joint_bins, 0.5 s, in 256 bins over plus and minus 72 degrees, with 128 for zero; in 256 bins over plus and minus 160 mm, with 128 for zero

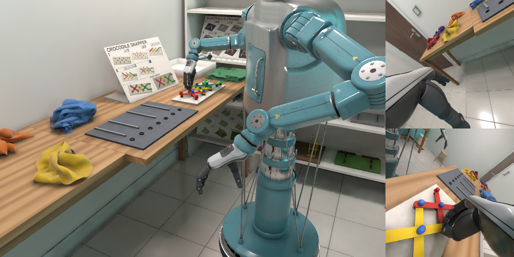R joints -24 58 29 87 100 -75 -81, 310 -516 48, 0 0 -100, 56 83 0, 7, tips 16 35 124, 24 57 126, 7 58 126. L joints -41 75 9 124 22 -38 57, 348 400 27, 0 0 -100, -100 0 0, 96, tips 15 12 123, 21 -106 124, 4 -106 125. Torso joints 308. Base. Camera 540 1181 569, -13 -90 -41, -99 14 0

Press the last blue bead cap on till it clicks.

129 128 127 127 128 128 127 37 128 121 129 129 134 129 128 134 130 128 128 128 128 128 128 128 255 128 128 128 128 128 128 128 128 128 128 128 128 128
